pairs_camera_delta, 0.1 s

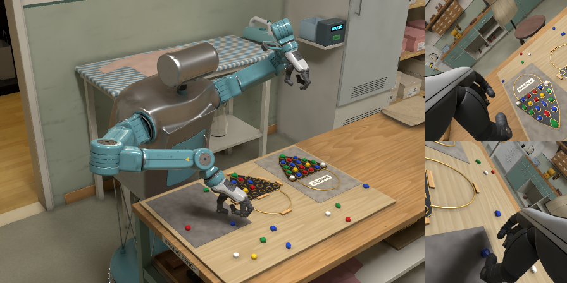R 66 236 1658, -1 89 46, 95 15 -28, 21, tips 17 22 106, 17 72 107, 6 44 74. L 308 -195 1947, -1 89 46, -65 -35 67, 21, tips 16 -22 107, 17 -72 108, 6 -44 74. Base. Camera 1842, 1 -89 -46

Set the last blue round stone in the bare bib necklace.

R: position x=-3 y=+14 z=-2 rotation rx=+0.0 ry=-3.1 rz=-1.7 grip=+1 thumb thumb_x=+1 thumb_y=-1 thumb_z=+0 index index_x=+0 index_y=+0 index_z=+0 middle middle_x=+0 middle_y=+0 middle_z=+0 | L: position x=+0 y=+0 z=+0 grip=+1 thumb thumb_x=+0 thumb_y=+0 thumb_z=+0 index index_x=-1 index_y=+0 index_z=+0 middle middle_x=+0 middle_y=+0 middle_z=-1
